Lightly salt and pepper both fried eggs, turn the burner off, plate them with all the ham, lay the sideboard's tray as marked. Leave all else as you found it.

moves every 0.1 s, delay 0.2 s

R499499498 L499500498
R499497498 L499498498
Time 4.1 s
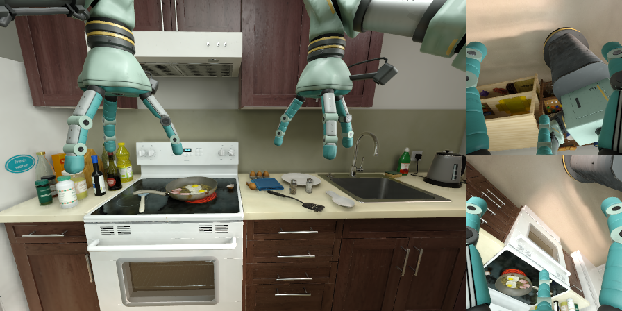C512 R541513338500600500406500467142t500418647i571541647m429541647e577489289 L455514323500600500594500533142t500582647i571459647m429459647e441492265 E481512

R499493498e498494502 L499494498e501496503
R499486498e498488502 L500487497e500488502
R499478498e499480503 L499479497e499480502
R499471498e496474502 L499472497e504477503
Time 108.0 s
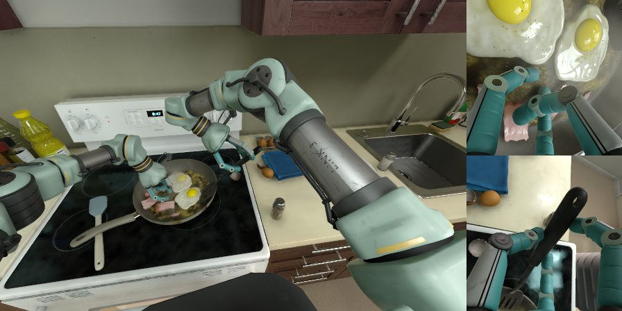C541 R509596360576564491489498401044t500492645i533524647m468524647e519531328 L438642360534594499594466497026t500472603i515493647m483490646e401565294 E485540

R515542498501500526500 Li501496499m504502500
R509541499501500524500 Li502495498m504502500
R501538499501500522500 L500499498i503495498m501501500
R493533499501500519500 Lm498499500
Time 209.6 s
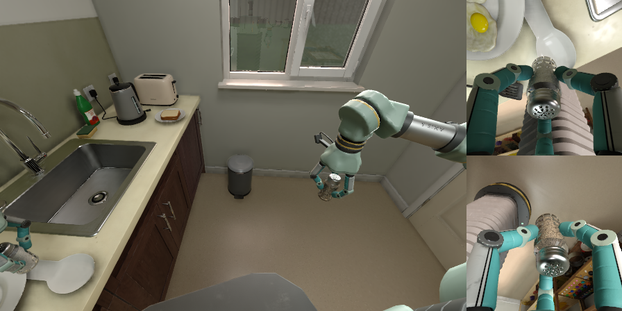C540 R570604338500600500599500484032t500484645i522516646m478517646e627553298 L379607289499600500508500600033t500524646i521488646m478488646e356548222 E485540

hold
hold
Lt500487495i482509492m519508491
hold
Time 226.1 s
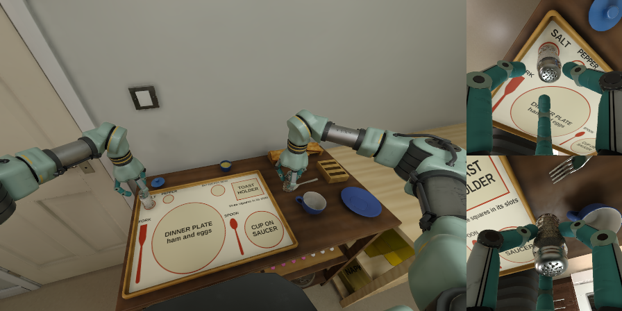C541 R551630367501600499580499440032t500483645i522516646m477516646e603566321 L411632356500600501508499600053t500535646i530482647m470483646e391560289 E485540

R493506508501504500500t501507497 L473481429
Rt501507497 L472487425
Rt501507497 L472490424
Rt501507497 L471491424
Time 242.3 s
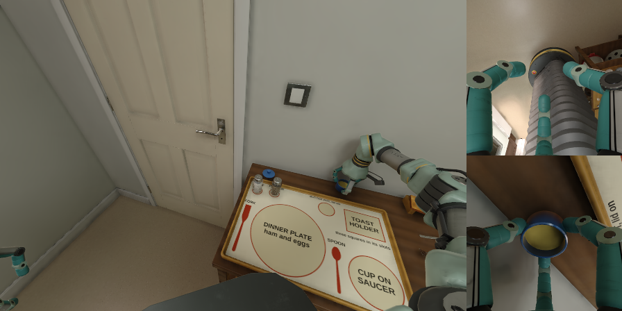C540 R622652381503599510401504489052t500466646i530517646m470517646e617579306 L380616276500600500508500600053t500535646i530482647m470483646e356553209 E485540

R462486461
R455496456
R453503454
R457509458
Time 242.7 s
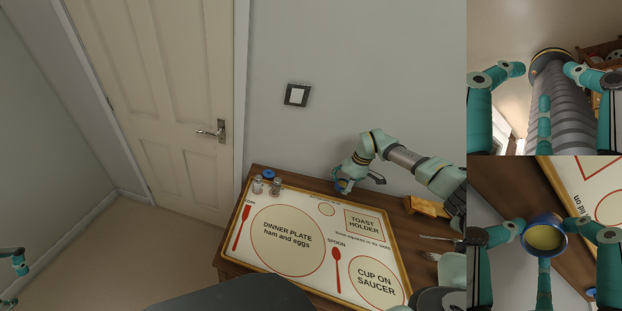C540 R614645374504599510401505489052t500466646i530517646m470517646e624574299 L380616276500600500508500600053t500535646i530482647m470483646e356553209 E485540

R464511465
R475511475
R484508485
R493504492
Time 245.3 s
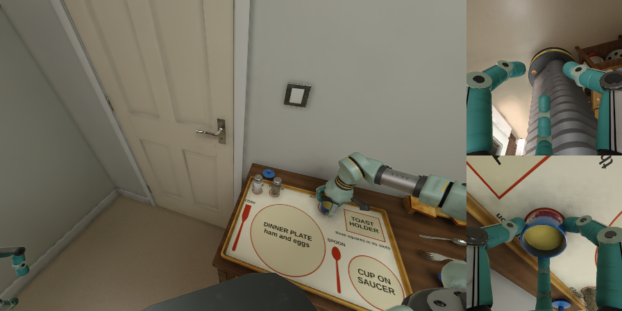C540 R595655356503599510401504489056t500464646i531517646m468518646e628575292 L380616276500600500508500600053t500535646i530482647m470483646e356553210 E485540

Rt500494500i505503500m495503500
hold
hold
hold
hold
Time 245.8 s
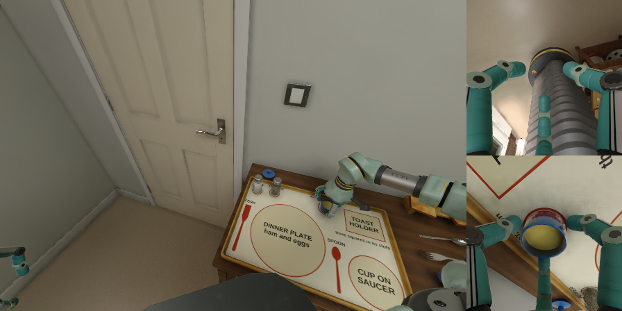C540 R595655356503599510401504489066t500459646i535520646m464520646e628575292 L380616276500600500508500600053t500535646i530482647m470483646e356553210 E485540

Ri501501501
R500498499
R500493499
R500487499
R497476502500498499500
R492468507501496499500
R481462517501491498500
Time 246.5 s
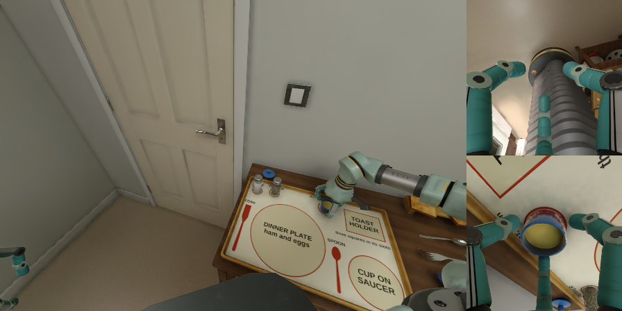C540 R595654356503599510401504489069t500458646i537522647m463521646e628575292 L380616276500600500508500600053t500535646i530482647m470483646e356553210 E485540

R471460527501486498500
R459463538501481497500
R453467545501478496500
R447472550501475495500
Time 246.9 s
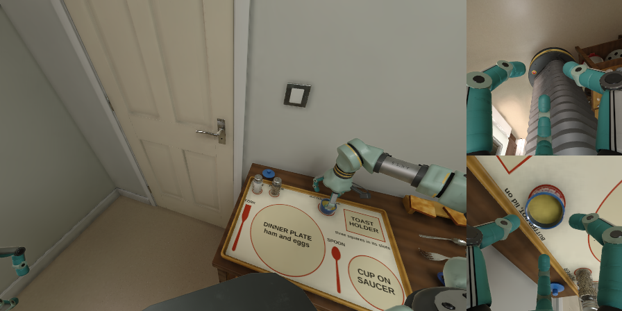C540 R590643361504599511402506481069t500458646i537522647m463521646e626573296 L380615276500600500508500600053t500535646i530482647m470483646e356553210 E485540

R445475552502474494500
R444477552502473494500
R445479552502473495500
R445482551502473495500
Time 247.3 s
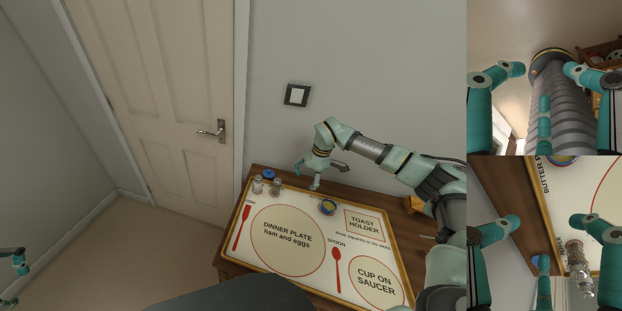C540 R574633377506599513411511455069t500458646i537522647m463521646e613574312 L380616276500600500508500600053t500535646i530482647m470483646e356553210 E485540

R447489550502474495500
R453501544502477495500
R461513537502481496500
R474524525502487498500
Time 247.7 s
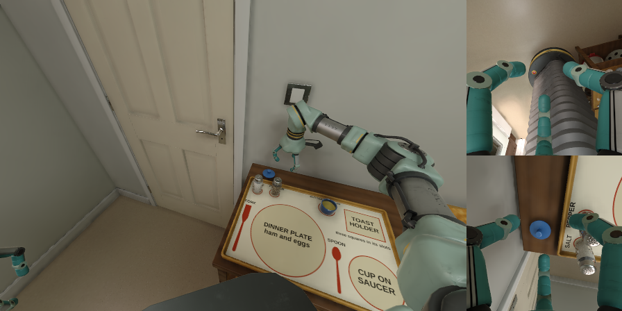C540 R555627395507598517430517431069t500458646i537522647m463521646e593571327 L380616276500600500508500600053t500535646i530482647m470483646e356553209 E485540

R485529514501492499500
R495526505
R499519501
R501509499501500500500
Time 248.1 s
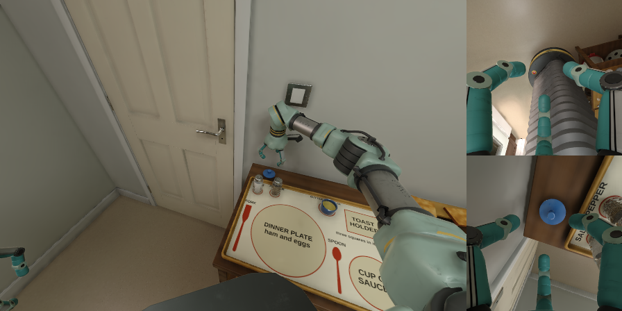C540 R545633405507598519444520419069t500458646i537522647m463521646e577573333 L381616276500600500508500600053t500535646i530482647m470483646e357553209 E485540

R501504499
hold
R501499499
hold
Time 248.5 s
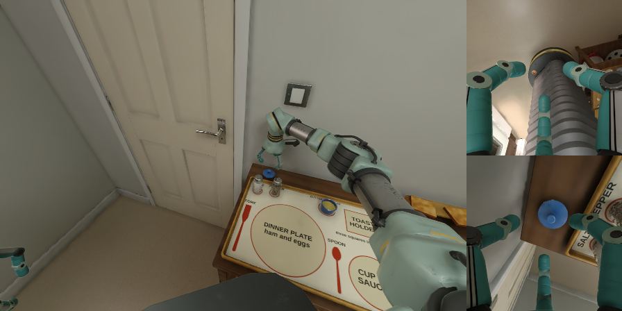C540 R544638406507598519445520419069t500458646i537522647m463521646e575576333 L380616276500600500508500600053t500535646i530482647m470483646e356553209 E485540

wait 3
R502499498
hold
R502499499
hold
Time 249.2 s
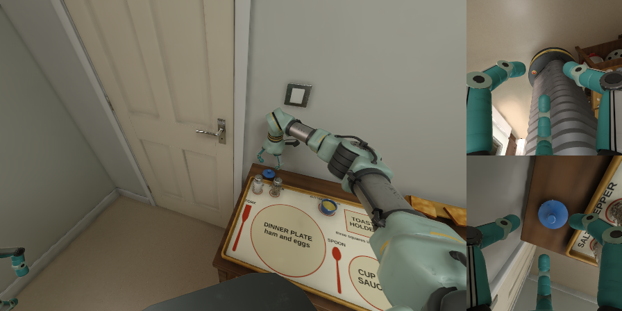C540 R544639406507598520445520419069t500458646i537522647m463521646e575576333 L380616276500600500508500600053t500535646i530482647m470483646e356553209 E485540

hold
R501498499
hold
R501500498t500504501i495497500m504498501
R501505498
R501513498t500505500m504498500
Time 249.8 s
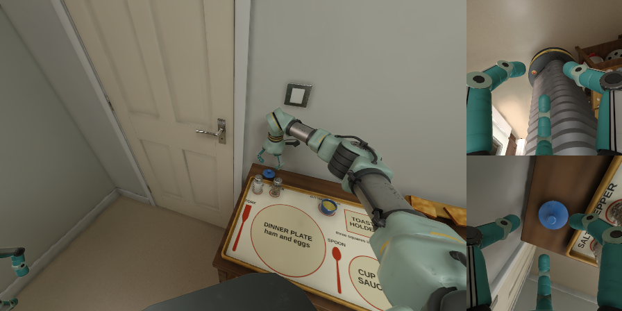C540 R544639406507598520445520419069t500458646i537522647m463521646e575576333 L380616276500600500508500600053t500535646i530482647m470483646e356553209 E485540

R500522498t500505500i495497500m505497500
R500529498t500506500i495497500m505497500
R500533498t500505500i495497500
R500530499t500505500i495497500m505497500
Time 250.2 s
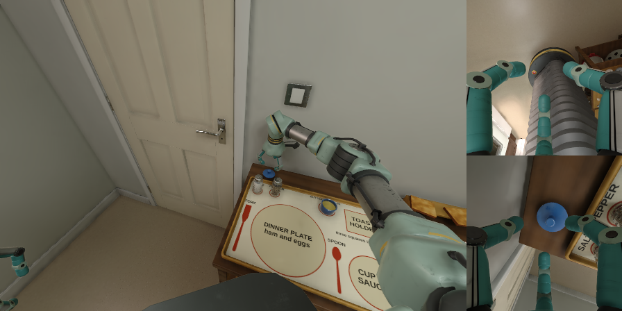C540 R544642406507598520445520419059t500463647i532519647m467519647e575578332 L380616276500600500508500600053t500535646i530482647m470483646e356553209 E485540

R501525498t500505500i495497500m505497500
R500516498t500505500i495497500m505497500
R501510498t500505500i495497500m505497500
R501504499t500505500i495497500m505497500
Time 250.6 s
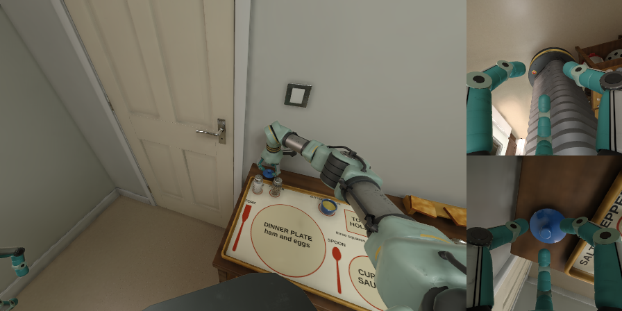C540 R544653405507598520445520419045t500470647i526515647m473515647e571583331 L380616276500600500508500600053t500535646i530482647m470483646e356553209 E485540

R501501499500500501500t500505500i495497500m505497500
Rt500505500i495497500m505497500
Rt500505500i495497500m505497500
Rt500505500i495497500m505497500
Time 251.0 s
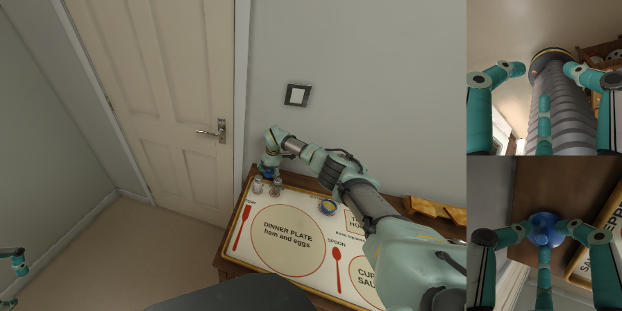C540 R544655405507598520445520419032t500476647i521512647m479512647e571585331 L380616276500600500508500600053t500535646i530482647m470483646e356553209 E485540

Rt500505500i495497500m505497500
Rt500505500i495497500m505497500
Rt500500499i494497500m505497500
Ri494497499m501499499
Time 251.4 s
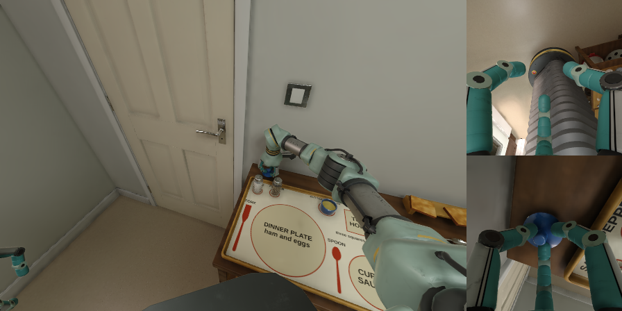C540 R544655406506598519445520419021t500482647i516509647m484509647e571585331 L380616276500600500508500600053t500535646i530482647m470483646e356553209 E485540

Rt500500499i494497499
Ri495497500
Rt500501500i496498500
Rt500503499i497499499m505497498
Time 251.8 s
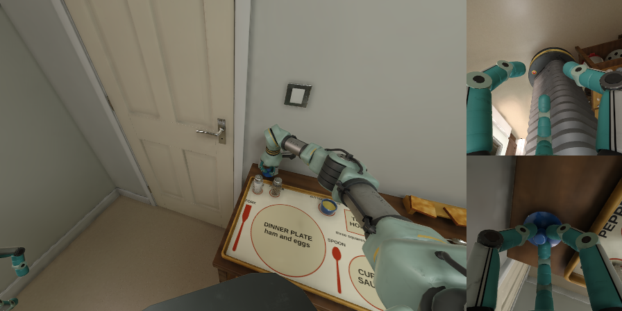C540 R544655406506598519445520419015t500481647i509505646m485508647e571585331 L380616276500600500508500600053t500535646i530482647m470483646e356553209 E485540

Rt500508497i494497495m511494495
Rt500511495i489494492m516491492
R501496499t500511495
R501492498m513491492
R502482498
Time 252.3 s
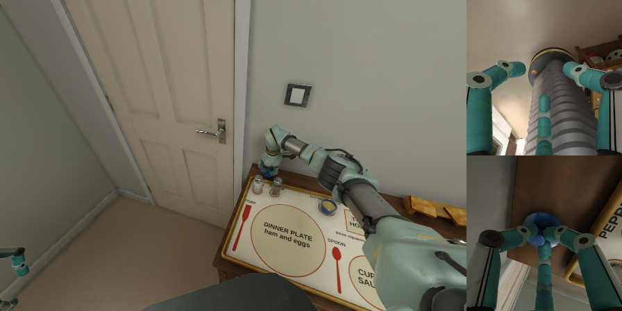C540 R544656406506598519445520419011t500482646i507504645m488508646e571585331 L380616276500600500508500600053t500535646i530482647m470483646e356553209 E485540

R502473499
R501464499
R501460498
R502457497m511490493
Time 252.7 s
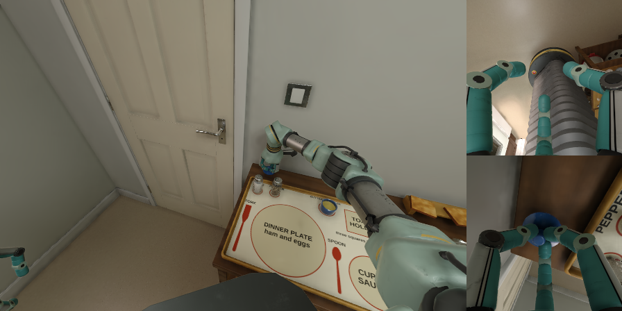C540 R544650405507598520445520419010t500483646i507504645m488508646e573583331 L380616276500600500508500600053t500535646i530482647m470483646e356553209 E485540

R506456494
R512456487
R521457479
R532465468
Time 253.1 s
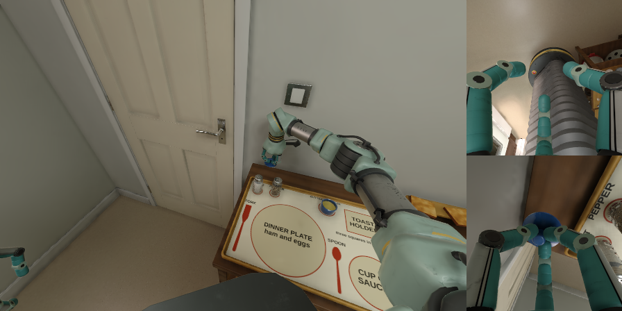C540 R545636404507598520445520419010t500483646i507504645m488508646e577575332 L380616276500600500508500600053t500535646i530482647m470483646e356553209 E485540

R541476460
R548491453
R551503449
R553511447
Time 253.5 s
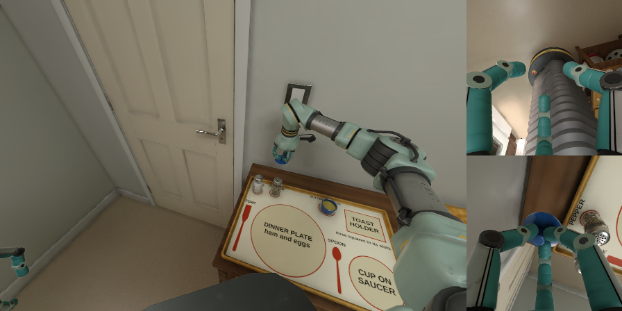C540 R553626396507598520445520419010t500482646i507503645m488508646e592569328 L380616276500600500508500600053t500535646i530482647m470483646e356553209 E485540

R553515447i490494494m511489493
R553516447
R553517447
R552518449
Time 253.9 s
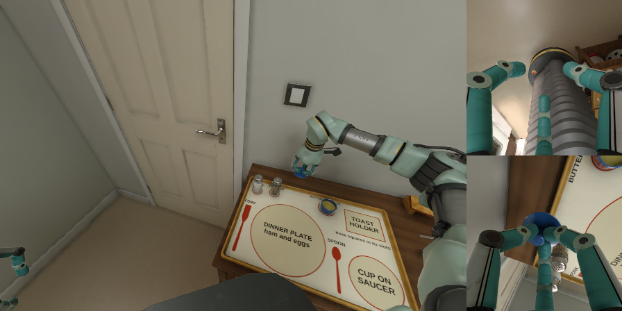C540 R570629380507598520445520419010t500482646i506503645m488508646e612569314 L380616276500600500508500600053t500535646i530482647m470483646e356553209 E485540

R549520451
R541522459
R531523468
R519520479
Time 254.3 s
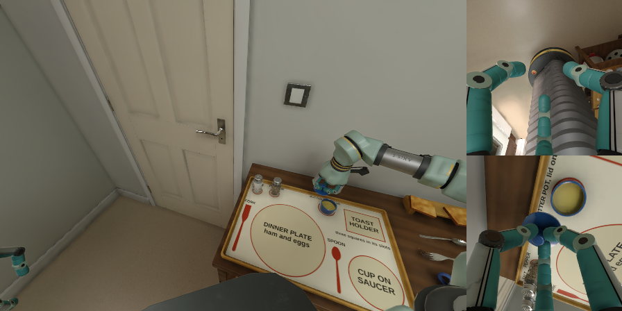C540 R589636361506598520445520419010t500482646i506503645m487507646e627567297 L380616276500600500508500600053t500535646i530482647m470483646e356553210 E485540

R510515489
R504508495t500511495i491495495m511488493
hold
hold
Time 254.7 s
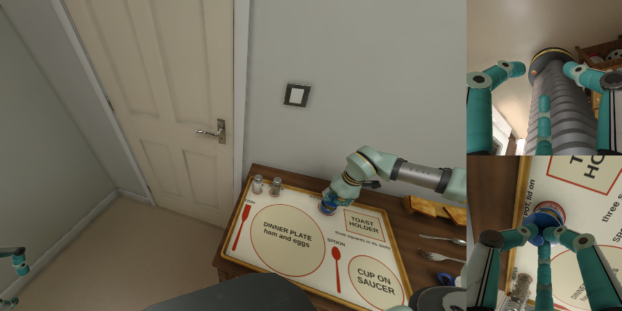C540 R596642355506598520445520419010t500482646i506503645m487507646e632565289 L380616276500600500508500600053t500535646i530482647m470483646e356553210 E485540

hold
hold
hold
Ri493495495m513489492
R499498500
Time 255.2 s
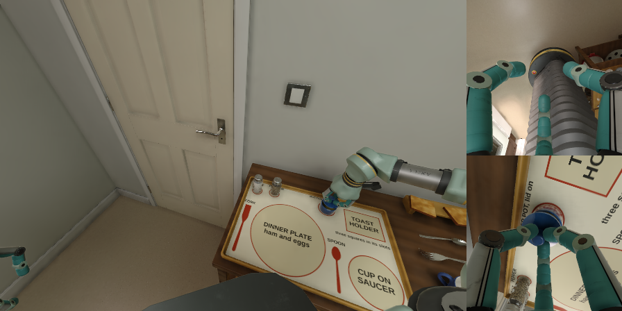C540 R596644354506598519445520419010t500482646i506503645m486507647e632565288 L380616276500600500508500600053t500535646i530482647m470483646e356553210 E485540

hold
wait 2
R499501499
R499503498
R498507498
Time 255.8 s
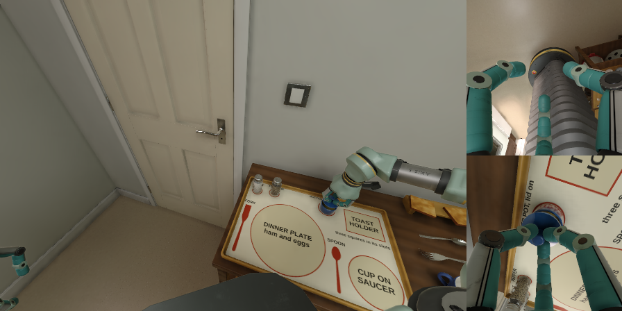C540 R596643355506598519445520419010t500482646i506503645m486507647e632565288 L380616276500600500508500600053t500535646i530482647m470483646e356553210 E485540

R499508498
R499509499
R500507499t499511495i494495496m513489491
R500505499
